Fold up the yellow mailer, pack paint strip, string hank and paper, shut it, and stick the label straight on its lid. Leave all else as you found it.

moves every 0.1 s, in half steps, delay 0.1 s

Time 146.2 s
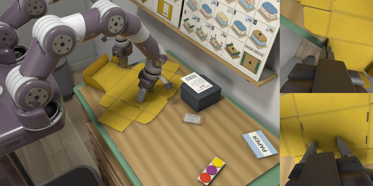C542 R487701468476596514551500586070e466592433 L465699522497600507445504417007e428586503

L505470497527504515500
L507468496527504515500
L507468496527504515500
L510468493526506509500
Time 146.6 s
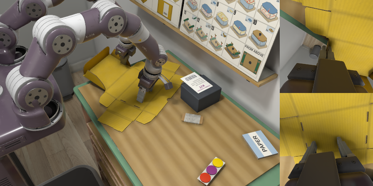C542 R487701468476596514551500586070e466592433 L466692521483594529442514420007e432586494

L512468492523508506500
L513468491525508505500
L513472491521508503500
L510484493504504495500
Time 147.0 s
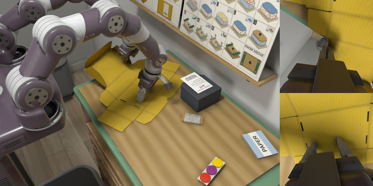C542 R487700468476596514551500586070e466592433 L468686519478585547437524426007e434587486

L505498497485500488500
L498508501474498483500
L497512502468496481500
L496512501466496482500
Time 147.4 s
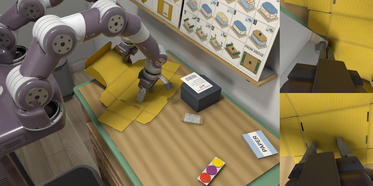C542 R487701468476596514552500586070e466591433 L468688520485593533439518422007e431583490

L494512502468496481500
L494512502468494481500
L494512502466494482500
L495512503471496481500
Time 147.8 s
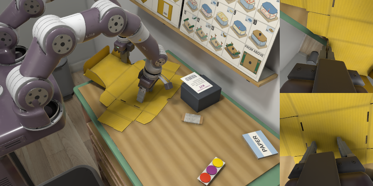C542 R487701468476596514551500586070e466591433 L467691520496599511443507418007e428581497

L495508503478498481500
R494514499 L502494499488498486500
L507482496
L515474490
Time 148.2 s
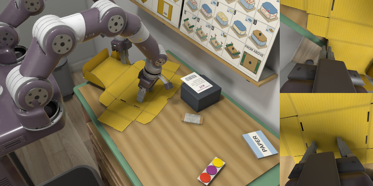C542 R487700468476596514551500586070e466591433 L467691520506600498445501417007e424579503

L522470486501500502500
L527470482503500505500
L532474479506500508500
L542480472509500506500
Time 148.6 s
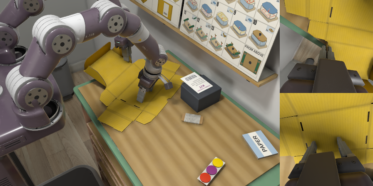C542 R487700468476596514551500586070e466591433 L472686517502600500445501417008e425579501

L547486469512500504500
L548492468518500502500
L547500466524500503500
L544514468522502500500
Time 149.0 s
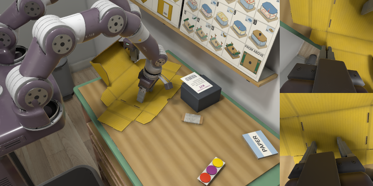C542 R487701468476596514551500586070e466592433 L482683510497599514445510417008e431583490

L542528472517504496500
L539536476514502493500
L537538480512502489500
L520524487508502494500
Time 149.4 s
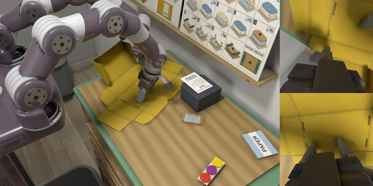C542 R487701468476596514551500586070e466592433 L490689505499597525444520420000e436591484

hold
L498498501501500497500
L498500501
hold
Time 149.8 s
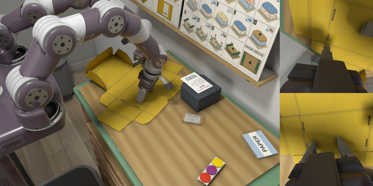C542 R487701468476596514551500586070e466592433 L491690505500597526444522420000e436592483

R500498500500500500500 L500498500
hold
R498500501
hold
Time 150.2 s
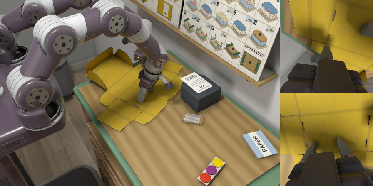C542 R488701468475596514551501586070e466591433 L491690505500597526444521420000e436591483

hold
L496500501
hold
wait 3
R497506499 L497474499
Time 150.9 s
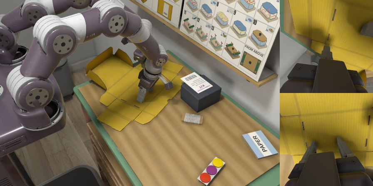C542 R487701468476596514551501586070e466591433 L491690505500597526444522420000e436591483

R497512499 L497448499500500500510
R497514499 L489434502499494498506
L480436506496488498500
L470450508491474497508
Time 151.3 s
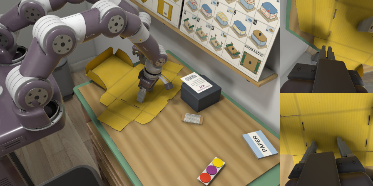C542 R487701468476596514551501586070e466592433 L490681505500597526445522419002e434585483

L459468511486460497514
L452478511485456496500
L450482512484454494507
L450482512484454494500
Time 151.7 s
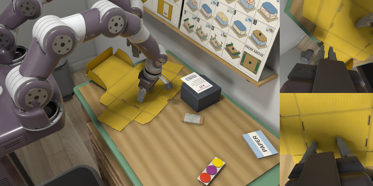C542 R487701468476596514551501586070e466592433 L480672507499599515472514405023e425573488

L450482512485454496507
L449482510485454496500
L447486507487454494507
L443490505491454497500
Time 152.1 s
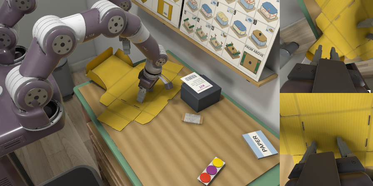C542 R487701468476596514551501586070e466592433 L470669509500600505503505400030e420567492

L440494504494454499507
L435498500498454501500
L434502498501452502507
L436504497501452502500
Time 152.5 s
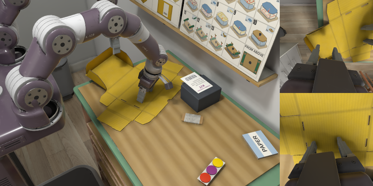C542 R487701468476596514551501586070e466592433 L457668510502600500537499407044e411560493

L436502497500454500507
L435502496498454501500
L437506496498454501500
L451522499501464502500
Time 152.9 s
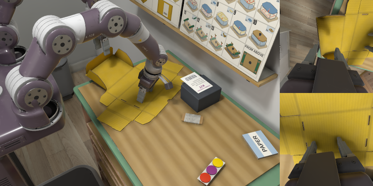C542 R487701468476596514551501586070e466592433 L443668510502600500568499426058e404555493

L470540498501478502500
L486554500
L494560502498498501496
L499558503499500498500
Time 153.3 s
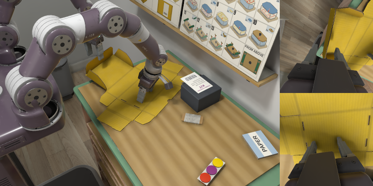C542 R487701468476596514551501586070e466592433 L435677510501600501581499441058e405558496

L498556501498500497492
L495550503496500493500
L493544504494502492494
L492538506496502491500
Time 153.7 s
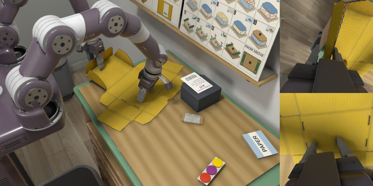C542 R487701468476596514551501586070e466592433 L435689510503600498581496441046e412566501

L493534504496500491493
L495530503493500490500
L497526502493500490493
L496522501493500490500
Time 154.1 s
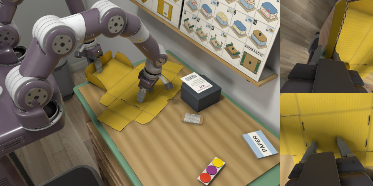C542 R487701468476596514551501586070e466592433 L433697512510599494580488441033e410574505

L496520501493500490474e479524509
L498512501493500490500
L500504500496500493500
L498504501498500497500
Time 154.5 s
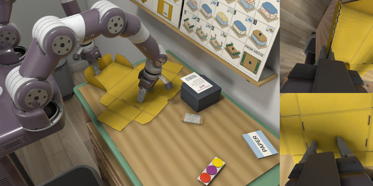C542 R487701468476596514551501586070e466592433 L433701512519597488578478442007e404579506

hold
hold
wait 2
L500504500
L503504498
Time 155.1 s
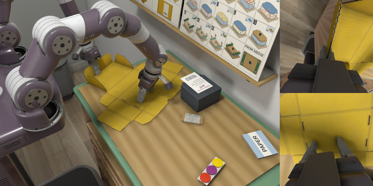C542 R487701468476596514551501586070e466592433 L433701512520597487578476442007e403579506

L507504496
L509504492
L512504489
L516504487
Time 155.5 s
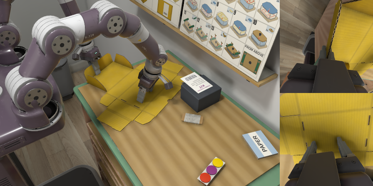C542 R487701468476596513551501586070e466592433 L433701512519597488578478442007e404579506

L519502485496500498500
L520502484
L524502482495500496500
L523498484496500493500
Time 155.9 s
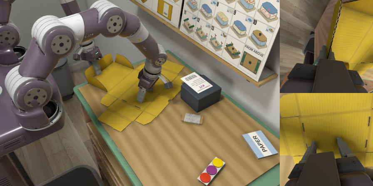C542 R487701468477596513551501586071e466592433 L434701511519597488578478442008e406579505

L522496486496500493500
L518496488
R503500498500500500500 L502500499500500500500
hold
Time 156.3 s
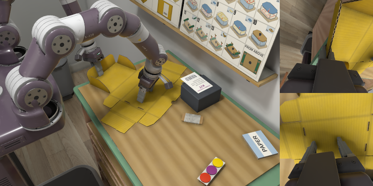C542 R488701468477596513551501586071e466592433 L437700509521597486578475442007e406579504

L499498498500500500500
hold
hold
L499500498
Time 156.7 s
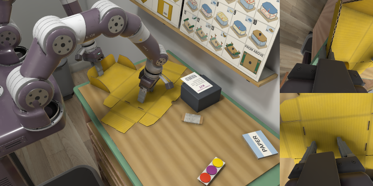C542 R488701467477596513551501586070e466592433 L437700509520597486578476442007e405579504

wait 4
R496500501 L496500501
R486498507 L486498507502500503500
R475496517 L473496518507500507500
R463496524 L462498526507500507500
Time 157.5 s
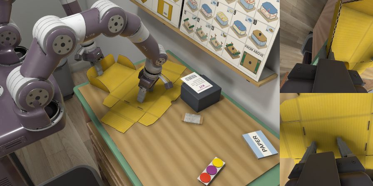C542 R487701468477596513551501586070e465591433 L436700510519597487578477442007e405579505

R455498530 L455500530507500507500
R453498534 L453500531507498507500
R455498533 L455500533507498507500
R453498531 L455500533504500507500
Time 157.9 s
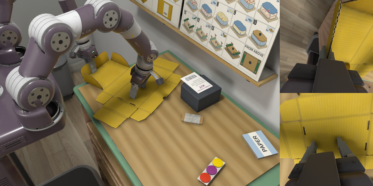C542 R478700475477596513551501586071e460590438 L427700516514599491580483442007e403577508

R455500530 L453500531504500507500
R457500529 L457500529506500506500
R463500524 L462500523506500506500
R478508514 L477500513
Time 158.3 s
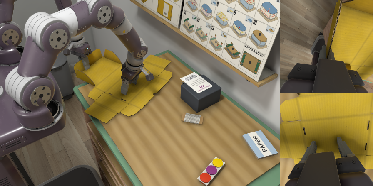C542 R469700481477596513551501586070e455589442 L417700524510599494580488441007e399576514

R492514503
R498514497 L500510500498500497500
L502520499493500490500
L502524499490500485500
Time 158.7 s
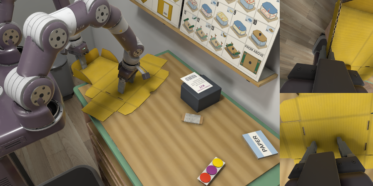C542 R466701484477596513551500586070e454589444 L415702525511599493580487441007e395578515

L503524498489500483500
L504526495485500481500
L506524494484500480500
L509518492484500480500
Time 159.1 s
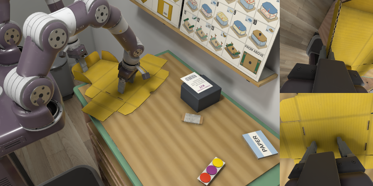C542 R466701484477596513551500586070e454590444 L415706525524596484577472443007e389585516

L512510489488500482500
L514500488492500488500
L514490486
L514480486500500500500
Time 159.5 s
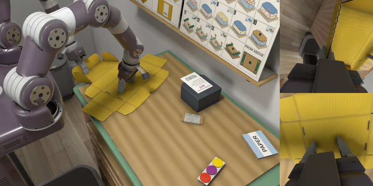C542 R466701484477597513551501586070e454589444 L416708525535591476573458446007e385590519

L514476486501500502500
L513476487502500503500
L514478488502500503500
L511486491
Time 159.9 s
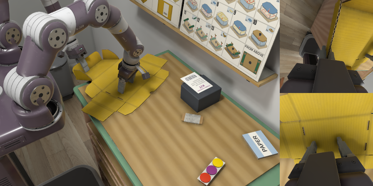C542 R466701484477597513551501586070e454589444 L418703523533592478574461445007e387585515

hold
hold
R498514497 L511486491502500503500
L514476488506500508500
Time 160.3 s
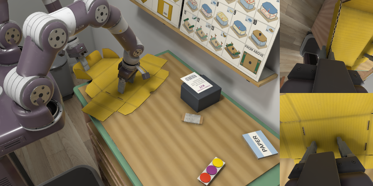C542 R466701484477597513551500586070e454589444 L418702523532592479574462445007e387584515

L517472486507500510500
L517472486507500510500
L517470486507500510500
L520468484508500512500
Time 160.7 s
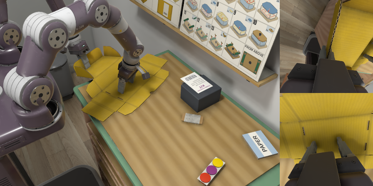C542 R466701484477597513551500586070e454589444 L420697521525596484577471444007e390577511

L522468483509500513500
L524466482510500515500
L529470476510500515500
L534474472509500513500
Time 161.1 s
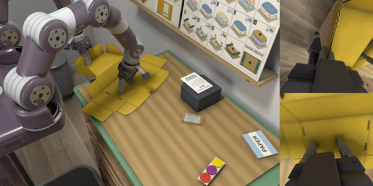C542 R466701484477597513551500586070e454589444 L424689518513599493580485442007e399567506

L539478469509502513500
L541482468509502513500
L539488469509500513500
L536494471508500512500
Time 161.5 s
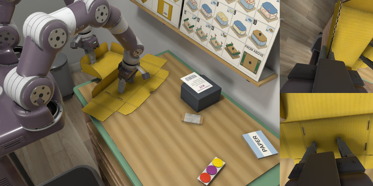C542 R466701484477597513551500586070e454589444 L432685513503600500581498441007e408563499

L533500473507500510500
L530502477506500508500
L525506481504500507500
L522508483505500504500
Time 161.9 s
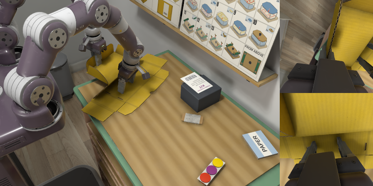C542 R466701484477596513551500586070e454589444 L437685508495600505581507442007e412565495

L516506487
L512502489
hold
hold
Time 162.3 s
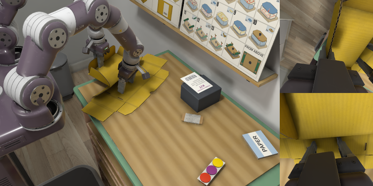C542 R466701484477597513551501586070e454589444 L439686507492599507581511442008e415566493

hold
hold
hold
hold
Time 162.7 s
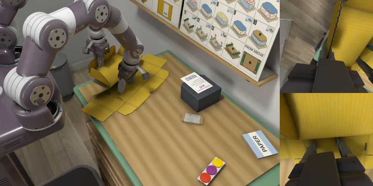C542 R466701484477597513551501586070e454589444 L439686507492599507581511442008e415566493

hold
L506500494
L496492501498500497500
L482484512497500495500
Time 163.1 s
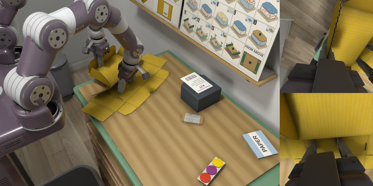C542 R466701484477597513551501586070e454589444 L439686507492599507581511442007e415566493

L470482520496500493500
R498516497 L465484523497500495500
L463494524497500495500
L463502524496500493500
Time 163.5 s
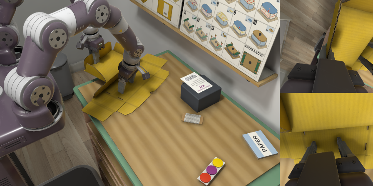C542 R466701484477596513551500586070e454590444 L433682511496600505581506441007e409562496

L465506523496498493500
L470504520497498495500
L483502511
L494500502
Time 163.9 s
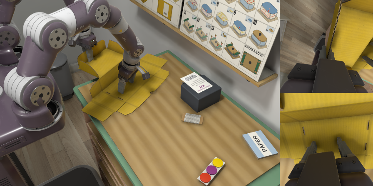C542 R466701484477596513551500586070e454590444 L425683517502600501581499441007e403561503

L499500498498500501500
hold
hold
R498506497501500502488
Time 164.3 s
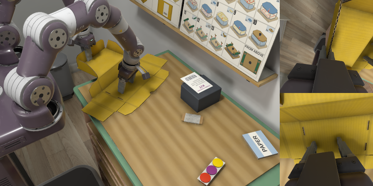C542 R466701484477596513551500586070e454590444 L425684518502600501581499441007e403561503

R499498498501500502476
R499492498
R499484498 L498498494500498500500
R502482503501506502500 L490498478500490500500
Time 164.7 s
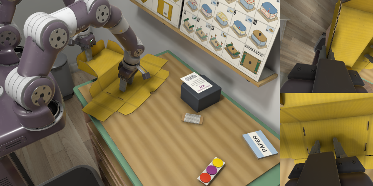C542 R466700484476596513551501586046e453588443 L425684518501600501581500441007e403561503

R507486510504510502500 L483496456500480500500
R508492512504512502500 L479496444500476500500
R509494511502514503497 L482498440500474500500
R506494506502516503500 L482498437497472499500
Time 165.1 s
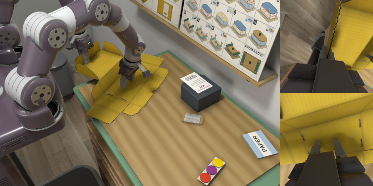C542 R468697486476596517557500582046e454588443 L422683509501600502589499455007e403559496

R503496501504516502500 L484498436497472499500
R499498496504514502500 L485498438500472500500
R499498491505514504500 L488498436500472500500
R499498488505516504500 L493500435497472499500
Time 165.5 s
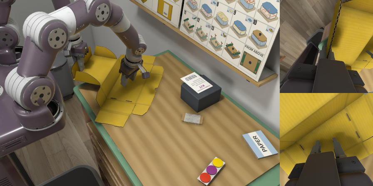C542 R469697486476595521565500576043e454587441 L419683497501600501596499472007e403558490

R498498487504516502500 L495500436498472501500
R494500484504514502500 L497500435498472501500
R494500484504514502500 L501498437500472500500
R495500482502514503500 L504498437500472500500
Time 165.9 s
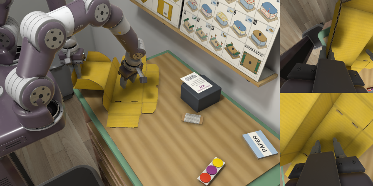C542 R468697483476593528575499567043e454586438 L417684481501600500600499496007e407557478

R494500480502514503500 L508496437500472500500
R492500477504510502500 L513494436500474500500
R492502474504510502500 L515494437500474500500
R492502474501510502500 L520494436499472498500
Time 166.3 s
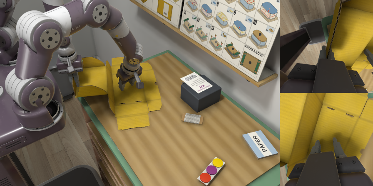C542 R467697480477592531580499560043e454585435 L418684469501600500599499515007e409557470

R491502475501508502500 L524494438499470498500
R490500478501506502500 L525494440500472500500
R492500481501506502500 L526492442500472500500e434518484
R494502480501506502500 L530490444500474500500
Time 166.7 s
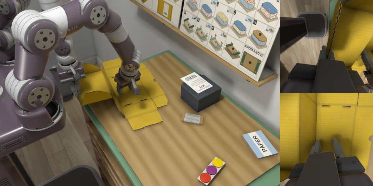C542 R465697474478591534584500555043e454583432 L422684456501600500593499536007e412558459

R491504482501506502500 L520492455503474501500
R494504492 L511492473502482499500
R498516497
R500520500 L503500501
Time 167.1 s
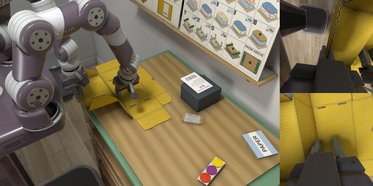C542 R464698471478591536586500551043e453584429 L426683446501600500587499550007e403561457

R497520499
hold
R496516498
hold
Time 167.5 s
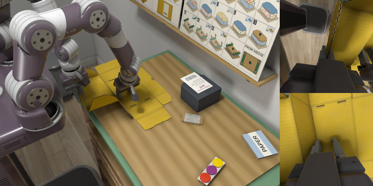C542 R465700471478591536586500551043e454586430 L426683446501600500586499550007e403561457

hold
hold
L500500500500500500513
hold
hold
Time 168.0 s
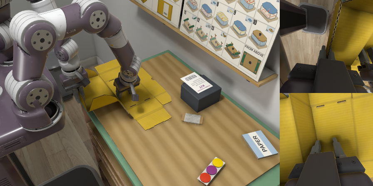C542 R465700471478591536586500551043e454586429 L426683446501600500586499550020e403561456

L501498502
L501498502500500500520
hold
hold
